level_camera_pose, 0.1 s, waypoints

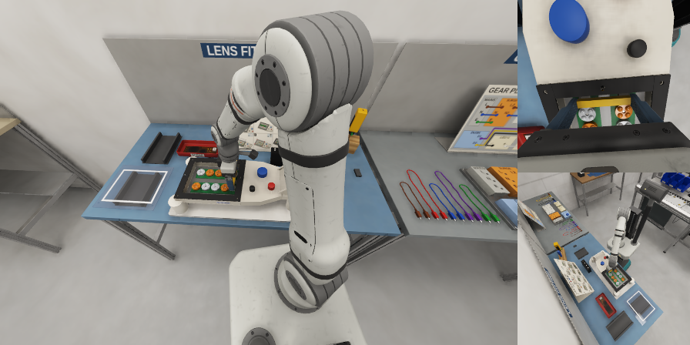R -103 554 423, 0 100 0, -5 0 -100, 91. Base. Head -8 51. Camera 641, 0 78 63, 100 0 0
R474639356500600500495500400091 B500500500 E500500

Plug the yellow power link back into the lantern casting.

R474640356500600500496500400084 B501500500 E503499
